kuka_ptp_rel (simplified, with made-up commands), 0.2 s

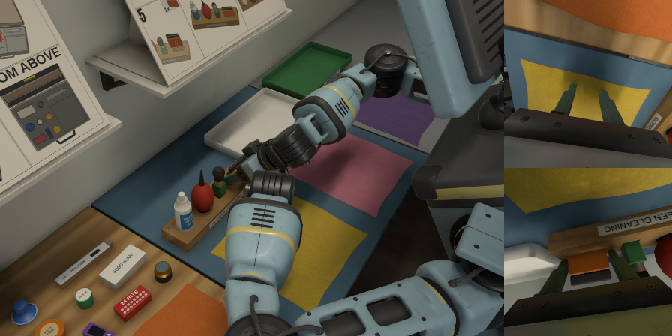R joints 126 0 -102 84 -133 78 94, 624 73 826, 70 -1 -71, 1 100 -1, 73. L joints 125 61 -93 127 89 -88 -24, 423 256 811, 0 -1 -100, 100 -1 0, 43. Torso joints 296. Base. Camera 152 754 1574, 40 -63 -66, -83 -55 3

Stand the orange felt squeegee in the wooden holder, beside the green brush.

R: PTP_REL {A1 0.17, A2 0.13, A3 0.11, A4 0.50, A5 0.08, A6 0.31, A7 0.18}
R: GRIP(73.4)
L: PTP_REL {A1 0.02, A2 0.00, A3 0.01, A4 0.05, A5 0.00, A6 -0.02, A7 0.05}
